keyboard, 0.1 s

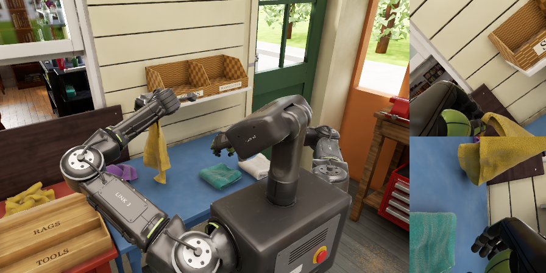R 71 612 1009, 12 83 55, -98 0 20, 30, tips 15 24 124, 21 69 126, 4 70 125, -13 70 122, -28 72 109. L -205 401 931, -28 86 42, 46 50 -73, 0, tips 16 -47 124, 20 -61 126, 6 -46 125, -13 -47 122, -28 -49 110. Base. Camera 1536, -1 46 89, 100 2 0

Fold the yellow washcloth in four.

R> x1 L> d1 r2 q1
